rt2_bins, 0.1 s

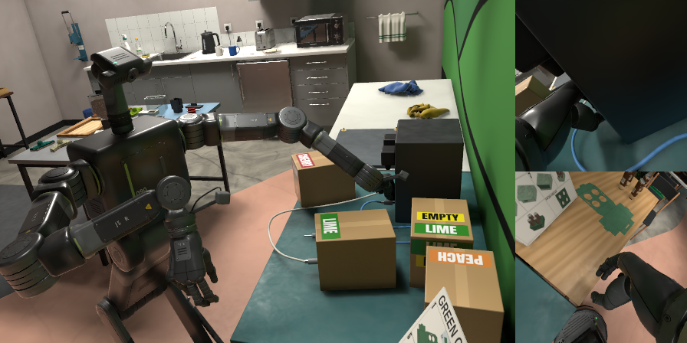R 483 -178 256, -2 35 -94, 56 -78 -30, 32, tips 15 23 124, 24 71 125, 7 70 125, -10 40 66, -21 39 59. L 495 645 67, 12 31 -94, 35 -90 -26, 0, tips 12 -49 118, 22 -48 122, 6 -57 125, -10 -41 60, -21 -40 55. Base. Camera 1105 -635 857, -63 66 -42, 75 64 -13

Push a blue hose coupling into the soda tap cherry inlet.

0 128 128 128 128 128 128 170 128 128 128 128 128 128 128 128 128 128 128 128 128 128 128 128 128 128 128 128 128 255 128 128 128 128 128 128 128 128 128 128 128 128 128 128 128 128 128 128
